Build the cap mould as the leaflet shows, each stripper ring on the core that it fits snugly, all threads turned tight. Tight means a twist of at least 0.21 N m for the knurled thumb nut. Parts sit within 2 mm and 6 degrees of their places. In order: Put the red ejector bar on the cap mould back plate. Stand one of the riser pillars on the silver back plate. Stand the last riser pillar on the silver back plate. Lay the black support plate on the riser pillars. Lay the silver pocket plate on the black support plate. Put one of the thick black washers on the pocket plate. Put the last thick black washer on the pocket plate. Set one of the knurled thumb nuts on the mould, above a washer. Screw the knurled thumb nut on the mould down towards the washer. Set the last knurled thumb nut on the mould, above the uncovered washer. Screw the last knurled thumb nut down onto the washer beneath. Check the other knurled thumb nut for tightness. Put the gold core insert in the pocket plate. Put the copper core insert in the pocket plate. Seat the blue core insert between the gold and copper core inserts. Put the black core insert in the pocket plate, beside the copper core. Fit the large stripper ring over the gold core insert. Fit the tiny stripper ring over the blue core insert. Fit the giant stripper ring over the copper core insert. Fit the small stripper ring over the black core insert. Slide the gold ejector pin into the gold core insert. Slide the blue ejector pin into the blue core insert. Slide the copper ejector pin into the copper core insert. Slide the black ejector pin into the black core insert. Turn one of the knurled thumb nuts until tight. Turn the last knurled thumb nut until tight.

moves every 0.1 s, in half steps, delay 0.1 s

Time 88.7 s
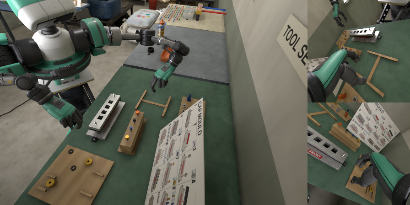C544 R423638362498600497596501473038t515520624i524573625m506573625r490540566l478539560e318574351 L516639429500600501580500560063t515492625i523415626m506414626r490460566l479461559e496607509

hold
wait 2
Ri499502500
Rt500493501i498509502m499490495
Rt500481501i496521501m499477479
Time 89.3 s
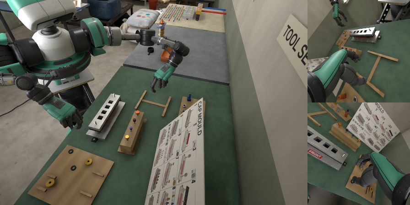C544 R423638362498600497596501473042t515517625i523579627m505568623r490540566l478539560e318574351 L516639429500600501580500560063t515492625i523415626m506414626r490460566l479461559e496607509

Rt500473499i495526499m500471459
Rt500475498i494522497m501481460
Ri495513497
Rm501499490
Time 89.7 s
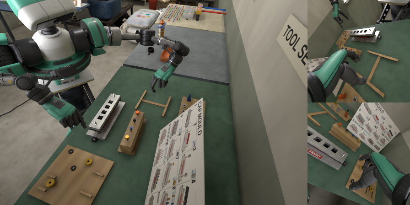C544 R423638362498600497596501473069t514490624i517605624m506543581r490540566l478539560e318574351 L516639429500600501580500560063t515492625i523415626m506414626r490460566l479461559e496607509

Rm500500495
Rt501499500m500500495
R495506494500504500500
R485516483502516499500
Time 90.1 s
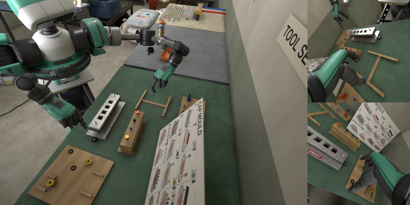C544 R423638362498600497596501472072t515488623i516606624m506543574r490540566l478539560e318575351 L516639429500600501580500560063t515492625i523415626m506414626r490460566l479461559e496607509

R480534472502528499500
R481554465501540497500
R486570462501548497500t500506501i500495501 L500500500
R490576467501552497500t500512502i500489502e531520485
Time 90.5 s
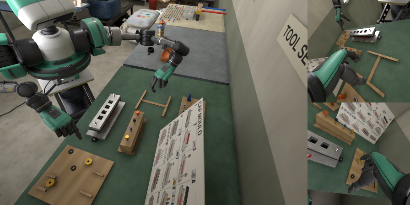C544 R419649354499600499584500446070t515488623i516604624m506543574r490540566l478539560e317579350 L515639429500600501580500560063t515492625i523415626m506414626r490460566l479461559e496607509

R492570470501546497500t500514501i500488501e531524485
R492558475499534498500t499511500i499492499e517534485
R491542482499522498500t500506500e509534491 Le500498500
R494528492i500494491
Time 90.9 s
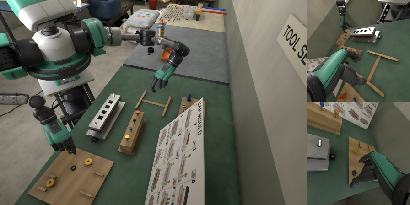C544 R418662349501600500567499426047t515504626i515590625m506543574r490540566l478539560e322586347 L516639429500600501580500560063t515492625i523415626m506414626r490460566l479461559e496608509

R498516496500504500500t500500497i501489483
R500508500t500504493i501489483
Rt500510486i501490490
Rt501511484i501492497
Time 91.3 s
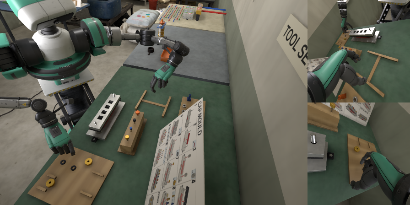C544 R418664349501600500566499425036t516509619i516577608m506543574r490540566l478539560e322587347 L516639429500600501580500560063t515492625i523415626m506414626r490460566l479461559e496607509

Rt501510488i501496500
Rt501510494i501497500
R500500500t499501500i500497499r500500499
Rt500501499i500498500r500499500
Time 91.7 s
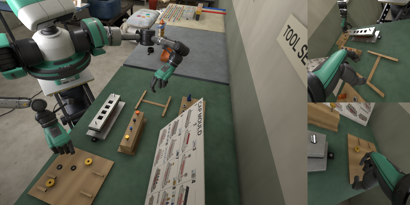C544 R418664349501600500566499425022t516520608i517570607m506543574r490540566l478539560e322587347 L516639429500600501580500560063t515492625i523415626m506414626r490460566l479461559e496607509

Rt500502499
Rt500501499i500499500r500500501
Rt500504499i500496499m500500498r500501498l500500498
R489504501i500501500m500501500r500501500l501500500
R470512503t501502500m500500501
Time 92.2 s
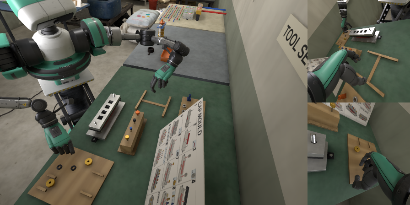C544 R417665349501600500566499425018t516522606i517568607m506543573r490540565l478539559e322587347 L516639429500600501580500560063t515492625i523415626m506414626r490460566l479461559e496607509

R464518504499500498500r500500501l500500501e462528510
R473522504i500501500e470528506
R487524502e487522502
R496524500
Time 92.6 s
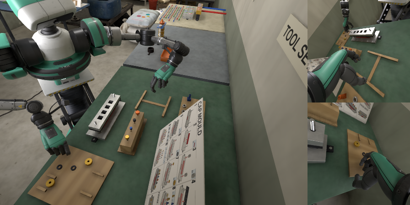C544 R411669349502600499566499425018t517523606i517571608m506543574r490541566l478539560e316593348 L515639429500600501580500560063t515492625i523415626m506414626r490460566l479461559e496608509

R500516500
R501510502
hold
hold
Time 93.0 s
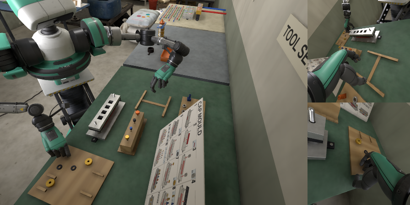C544 R411672349502600499566498425018t517523606i517570607m506543574r490541566l478539560e316593348 L516639429500600501580500560063t515492625i523415626m506414626r490460566l479461559e496607509

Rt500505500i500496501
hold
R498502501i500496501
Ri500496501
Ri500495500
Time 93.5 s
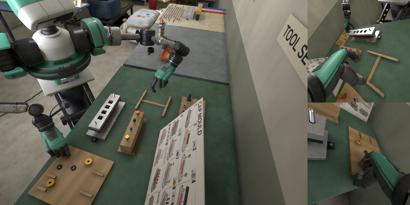C544 R411672349502600499566498425012t517528606i517567607m506543574r490541566l478539560e316593348 L516639429500600501580500560063t515492625i523415626m506414626r490460566l479461559e496607509

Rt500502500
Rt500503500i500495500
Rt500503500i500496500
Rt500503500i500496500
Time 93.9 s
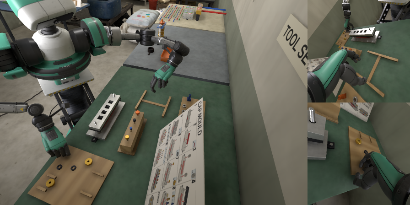C544 R411672349502600499566498425007t517530606i518562607m506543574r490541566l478539560e316593348 L516639429500600501580500560063t515492625i523415626m506414626r490460566l479461559e496607509

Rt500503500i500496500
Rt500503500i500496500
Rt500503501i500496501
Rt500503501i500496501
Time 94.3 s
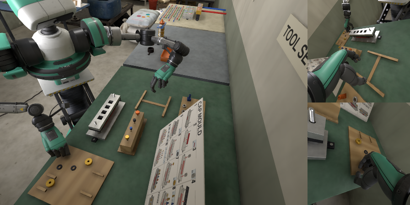C544 R411672349502600499566498425001t517534606i518557607m506543574r490541566l478539560e316593348 L516639429500600501580500560063t515492625i523415626m506414626r490460566l479461559e496607509

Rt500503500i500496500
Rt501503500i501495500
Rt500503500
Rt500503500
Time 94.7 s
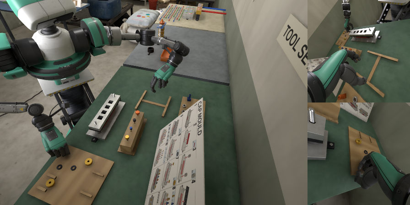C544 R411672349502600499566498425000t517537606i519552607m506543574r490541566l478539560e316593348 L516639429500600501580500560063t515492625i523415626m506414626r490460566l479461559e496607509

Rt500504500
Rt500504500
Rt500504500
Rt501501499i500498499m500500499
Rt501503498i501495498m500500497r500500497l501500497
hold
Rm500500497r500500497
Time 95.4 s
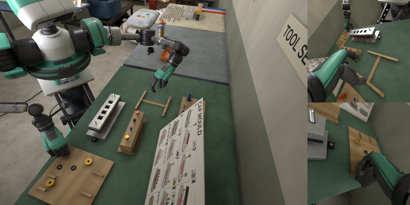C544 R411672349502600499566498425000t518540606i520551607m506543573r490540565l479539558e316593348 L516639429500600501580500560063t515492625i523415626m506414626r490460566l479461559e496607509

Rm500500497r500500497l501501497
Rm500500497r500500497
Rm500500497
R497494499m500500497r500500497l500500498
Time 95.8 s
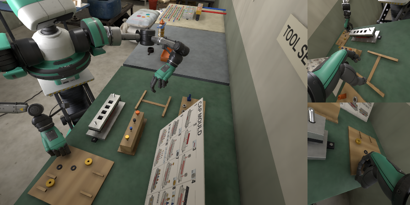C544 R411672349502600499566498425000t518540606i520550607m506543569r490540561l479540555e316593348 L516639429500600501580500560063t515492625i523415626m506414626r490460566l479461559e496607509

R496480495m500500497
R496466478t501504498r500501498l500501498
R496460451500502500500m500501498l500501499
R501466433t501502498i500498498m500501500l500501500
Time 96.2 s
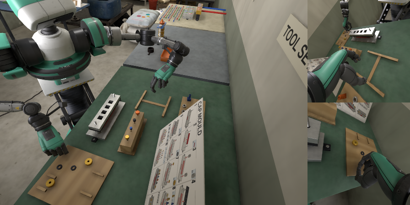C544 R410666344501600499565499424000t518540606i520550608m506543565r490541558l479541552e312592350 L516639429500600501580500560063t515492625i523415626m506414626r490460566l479461559e496607509

R506476426500500500500t500495500i499506500m500500503r500500502l500500502
R507490437t499487500i498516500m500500506r500499504l500499503
R504504462498498501500t499485501i498519500m500500506l501497504e510494497
R501510484i497514500m500500506l501498504
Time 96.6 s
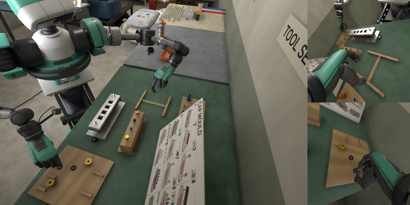C544 R412663331501600499566499425009t517529606i519564607m506544570r490540562l479540555e312591350 L516639429500600501580500560063t515492625i523415626m506414626r490460566l479461559e496607509

R499508494t500494500r500500502
R500506500r500500502
Rl500500501
Rr500500502l500500501
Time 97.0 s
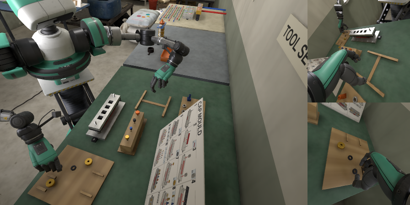C544 R412665330501600499566498425018t517524606i517570607m506544574r491540564l479538559e313591350 L516639429500600501580500560063t515492625i523415626m506414626r490460566l479461559e496607509

hold
Rl500501501
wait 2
R500512500502500499500
R498524501
R498526501
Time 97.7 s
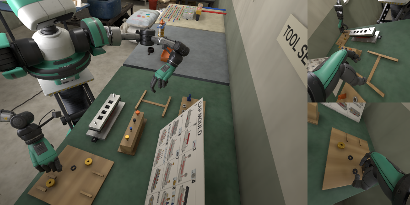C544 R412666330501600500566499425018t517524606i517570607m506544574r491540565l479539559e313592349 L516639429500600501580500560063t515492625i523415626m506414626r490460566l479461559e496607509

R500522500
R500518500
R498516501
hold
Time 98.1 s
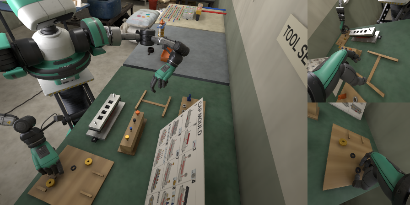C544 R412671330501600500566499425018t517524606i517570607m506544574r491540565l479539559e314593349 L516639429500600501580500560063t515492625i523415626m506414626r490460566l479461559e496607509

R500502500
Rt500503500i500498500
Rt500505500i500496500
hold
Ri500496500
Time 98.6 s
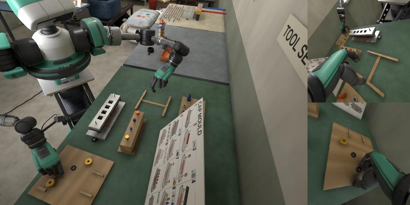C544 R412672330501600500566499425014t517526606i517568607m506544574r491540565l479539559e314593349 L516639429500600501580500560063t515492625i523415626m506414626r490460566l479461559e496607509

Ri500496501
Ri500496501
Rt500502500i500496500
Rt500503500i500495500
Rt500504500
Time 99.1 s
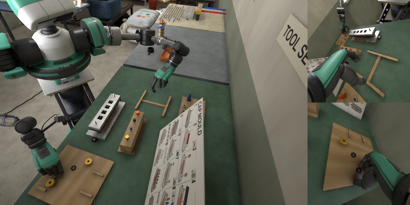C544 R412672330502600499566499425009t517529606i518563607m506544574r491540565l479539559e314593349 L516639429500600501580500560063t515492625i523415626m506414626r490460566l479461559e496607509

Rt501500500i500499500
Rt501502498i501497498m500500498r499500498l500500498
Rt501503498m500500497r500500497
Rt500504499i500496499m500500497l501500497
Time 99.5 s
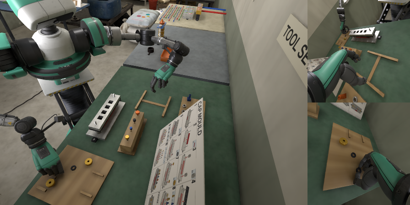C544 R412672330502600499566499425008t518530606i518562607m506544573r490540564l479539559e314593349 L516639429500600501580500560063t515492625i523415626m506414626r490460566l479461559e496607509

Rm500500497r500500497
Rm500500497r500500497l501501498
Ri501495498m500500497l500500498
Rm500500497r500500497l500500498
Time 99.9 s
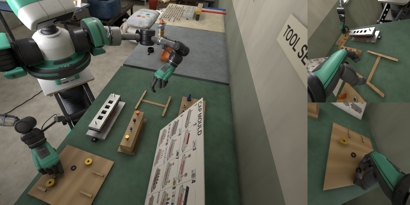C544 R412671330502600499566499425008t517530607i518563608m506544569r490540561l479540556e314593349 L516639429500600501580500560063t515492625i523415626m506414626r490460566l479461559e496607509

hold
R500494500m500500497r500501498l500501498
R501484502
R503466505500498500500
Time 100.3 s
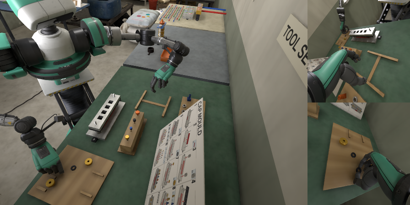C544 R412670330501600500566499425008t517530607i518562608m506544565r491541558l479540553e314593349 L516639429500600501580500560063t515492625i523415626m506414626r490460566l479461559e496607509

R507450514m500501499r499501499l500501499
R518438538500496500500e509472500
R530432561500494500500
R538438577501492502500
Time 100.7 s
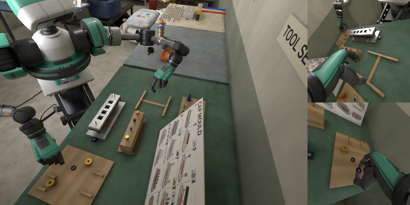C544 R415658338502600500568499427008t517530607i518562608m506545564r490541557l478541552e315588349 L515639429500600501580500560063t515492625i523415626m506414626r490460566l479461559e496608509

R542448586501488502500
R541462593500484500500e552470492
R539472599500480500500e549470491
R535484603500474500500e555480493
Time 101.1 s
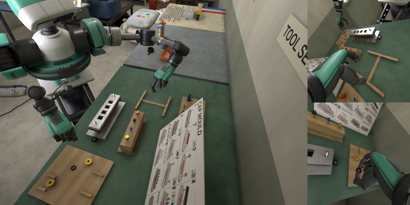C544 R424649359501600499576499435008t517530607i518562608m506545564r490541557l478541552e325582347 L516639429500600501580500560063t515492625i523415626m506414626r490460566l479461559e496607509

R531494605500470500500e555482495
R527500605500466500500
R527504605500464500500
R533500604502466499500
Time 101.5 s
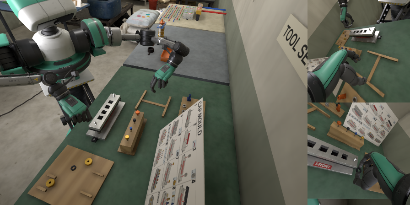C544 R430648382501600499590499456008t517530607i518562608m506545564r490541557l478541552e338579347 L516639429500600501580500560063t515492625i523415626m506414626r490460566l479461559e496608509

R538498604503470501500e587486509
R544492599500476500500e596480518
R553484594500482500500e599482525
R559480589502486499500e595488529
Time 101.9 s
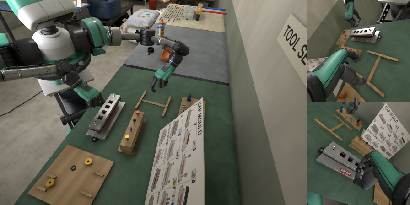C544 R441646406500600499597500475008t517530607i518562608m506545564r490541557l478541552e359575350 L516639429500600501580500560063t515492625i523415626m506414626r490460566l479461559e496608509

R562478585502488499500e592488537
R558488578502490499500e586492543
R550500567499492498500e572500538
R532512542
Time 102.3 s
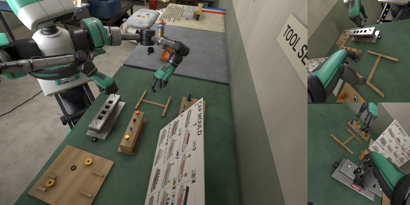C544 R452645421500600499598500481008t517530607i518562608m506545564r490541557l478541552e377573359 L516639429500600501580500560063t515492625i523415626m506414626r490460566l479461559e496607509

R513516518
R504516503502500499500
R500508500
hold
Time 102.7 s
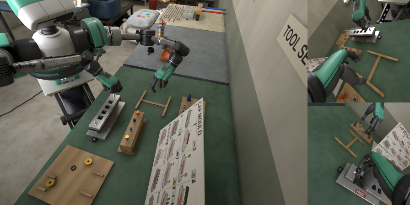C544 R454647423501600500598499481008t517530607i518562608m506545564r490541557l478541552e381575361 L516639429500600501580500560063t515492625i523415626m506414626r490460566l479461559e496607509

hold
R500500500
hold
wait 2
R500504500
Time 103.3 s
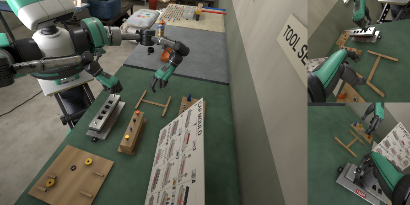C544 R454648423501600500598499481008t517530607i518562608m506545564r490541557l478541552e381575361 L516639429500600501580500560063t515492625i523415626m506414626r490460566l479461559e496607509

R501510502502500499500
R501512502
R500510500
R500510500
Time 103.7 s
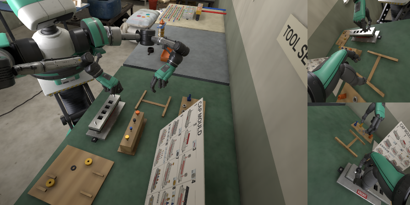C544 R454650424501600501598499481008t517530607i518562608m506545564r490541557l478541552e381577361 L516639429500600501580500560063t515492625i523415626m506414626r490460566l479461559e496607509

R500508500
R500504500
hold
Rt499503498i500497499m500500501r500501500
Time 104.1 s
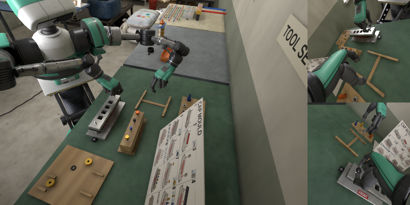C544 R454651423501600501598499481008t517530607i518562608m506545564r490541557l478541552e382578361 L516639429500600501580500560063t515492625i523415626m506414626r490460566l479461559e496607509

Rt499502498m500500502r500500501l501499501
R500502500t500502498r500500502l501499502
R500512500m500499502
R498520501r500500502
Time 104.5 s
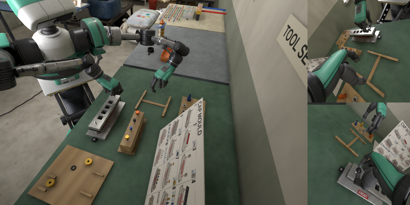C544 R454652423501600501598499481008t517530607i518563608m506545566r490541559l479540554e382578361 L516639429500600501580500560063t515492625i523415626m506414626r490460566l479461559e496607509

R498520501
R500514500
R500508500
hold
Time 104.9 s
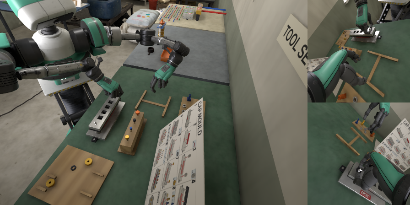C544 R454655423501600501598499481007t517530607i518563608m506544567r490541560l479540554e383580361 L516639429500600501580500560063t515492625i523415626m506414626r490460566l479461559e496607509

hold
Ri501498499m500500501
Rt500501500i500499500m500500501
Rt500499500i500501500m500500499
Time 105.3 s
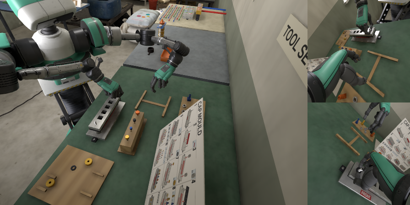C544 R454656424501600501598499481007t517530606i518563608m506544568r490541560l479540554e383580361 L516639429500600501580500560063t515492625i523415626m506414626r490460566l479461559e496607509

Rt500498500m500500499
Rt500497500i500503500
Rt499495501i499505500m500500502r500500502l500500501
Rt499496500i499505500
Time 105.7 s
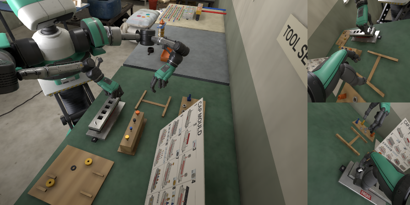C544 R454656424501600501598499481011t517528607i518565608m506544567r490541560l479540554e383580361 L516639429500600501580500560063t515492625i523415626m506414626r490460566l479461559e496607509

Rt500498500m500500502
R500496500i500502500
R500482500
R499468498m500500502r500499501l500500501e491478500
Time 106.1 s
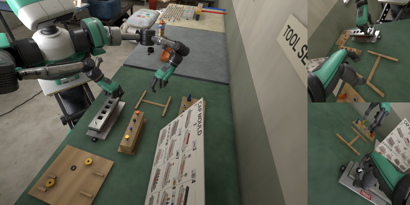C544 R454655424501600501598499481016t517525607i517569608m506544569r490541562l478540555e382580360 L516639429500600501580500560063t515492625i523415626m506414626r490460566l479461559e496607509

R495470485m500500503r500500502l500500502e481478494
R490480465500502500500i500499500m500500504r500500502e467488483
R482482440500506500500r500500502l500500502e445488469
R473482417501508502500t500498500i500501500m500500502r500500502e430494465
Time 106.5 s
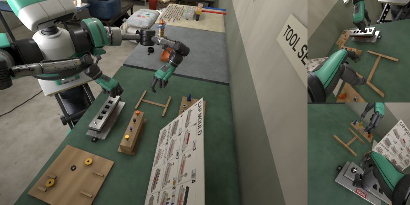C544 R453649418501600501598499480016t517525607i517569608m506543573r490541564l478540557e375576357 L516639429500600501580500560063t515492625i523415626m506414626r490460566l479461559e496607509

R469482406501508502500e415492464
R470484401500508500500r500499501
R470488401500508500500l501499501
R467496400500506500500
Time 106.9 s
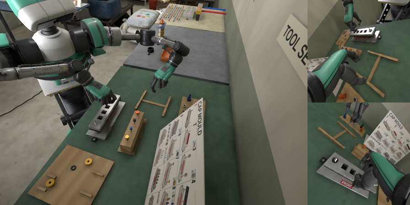C544 R447646398501600501597499474018t517523607i517570608m506543574r490540566l478540558e356576349 L516639429500600501580500560063t515492625i523415626m506414626r490460566l479461559e496607509

R467504400500504500500
R468510402e422510491
R468516402498502501500
R470516401
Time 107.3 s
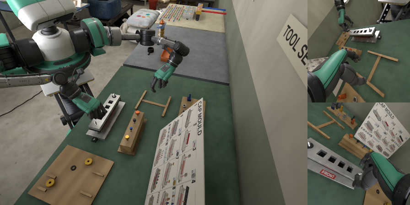C544 R440647376501600501596499472018t517523607i517570608m506543574r490540566l479539559e338579346 L516639429500600501580500560063t515492625i523415626m506414626r490460566l479461559e496608509

R470516401
R469512400500502500500
R467510400
R468508402500502500500e462510505
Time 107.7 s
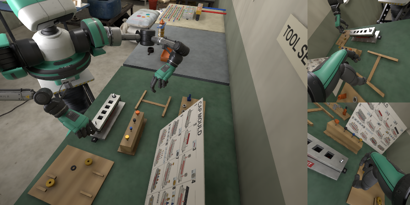C544 R433650354501600501596499470018t517523607i517570608m506543574r490540566l479539559e326584347 L516639429500600501580500560063t515492625i523415626m506414626r490460566l479461559e496608509

R470516403498504501500e471510505
R471526409e477516502
R478546433e488522499
R486558458e503520496
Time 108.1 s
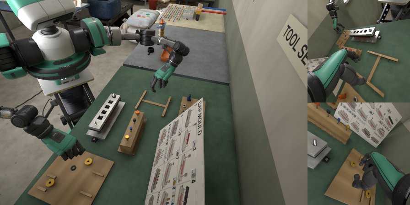C544 R427655334501600500595499469018t517523607i517570608m506543574r490540566l479539559e321588347 L516639429500600501580500560063t515492625i523415626m506414626r490460566l479461559e496608509

R495546480
R497528495
R498516501
R500506500
